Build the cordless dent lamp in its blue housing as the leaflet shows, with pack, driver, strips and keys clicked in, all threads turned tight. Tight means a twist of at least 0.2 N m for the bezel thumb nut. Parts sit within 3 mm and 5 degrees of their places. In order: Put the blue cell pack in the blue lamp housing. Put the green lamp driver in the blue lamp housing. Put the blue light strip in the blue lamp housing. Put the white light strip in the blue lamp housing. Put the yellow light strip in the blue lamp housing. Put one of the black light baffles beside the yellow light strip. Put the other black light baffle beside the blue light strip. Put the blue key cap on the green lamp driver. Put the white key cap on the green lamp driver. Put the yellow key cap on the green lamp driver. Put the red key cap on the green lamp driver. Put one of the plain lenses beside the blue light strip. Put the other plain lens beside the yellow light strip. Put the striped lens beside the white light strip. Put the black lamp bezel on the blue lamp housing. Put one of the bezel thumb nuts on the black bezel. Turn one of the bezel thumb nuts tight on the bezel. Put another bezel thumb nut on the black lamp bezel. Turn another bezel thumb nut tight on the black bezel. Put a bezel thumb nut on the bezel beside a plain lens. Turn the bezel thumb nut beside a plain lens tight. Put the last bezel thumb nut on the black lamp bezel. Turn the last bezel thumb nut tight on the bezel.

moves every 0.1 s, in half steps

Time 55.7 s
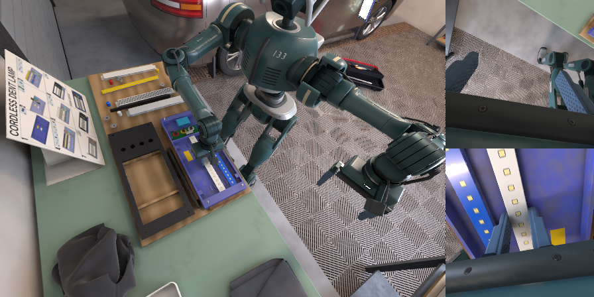C555 R503681355500600499413500450025e467616421 L590619297500600499430500571110e647597334

hold
R500494500503500499511
hold
R502496501
hold
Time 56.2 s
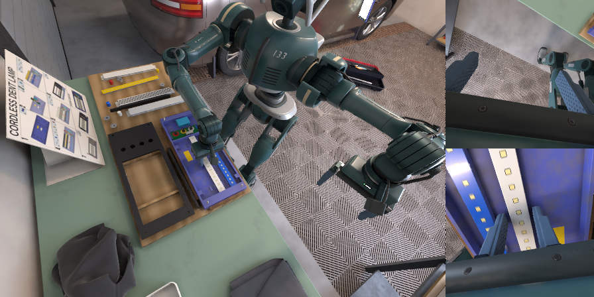C555 R504680354501600499413500450036e468616420 L590619298500600499430500571110e647597334

hold
hold
hold
hold
R500484500
R500466500
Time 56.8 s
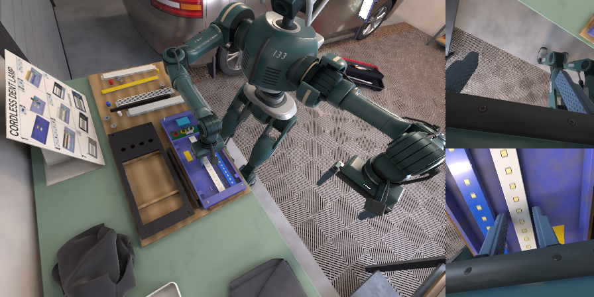C555 R504677354500600500413500450036e468615420 L590619298500600499430500571110e647597334

R499446502
R497436505500502500500
R481440519500508500500
R464454536500514500500
R443474559500524500500
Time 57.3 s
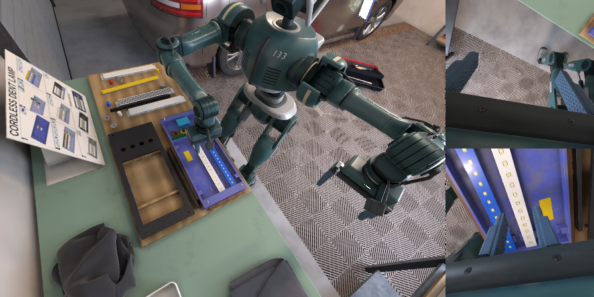C555 R498663360500600499410500457036e462608424 L590619298500600499430500571110e647597334

R429492574500530500500
R423500579500532500500
R422500581501534498500
R422500581503534499500
R422502581503534499500e461492594
